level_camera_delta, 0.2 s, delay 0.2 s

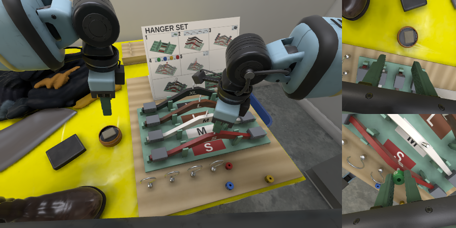R 135 365 245, 0 100 0, 38 0 93, 20. L -173 308 277, -22 98 -5, -23 0 97, 48. Base. Head -2 52. Camera 534, 0 79 61, 100 0 0

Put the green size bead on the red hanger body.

R499505499499500500480 L500500500 B500500500
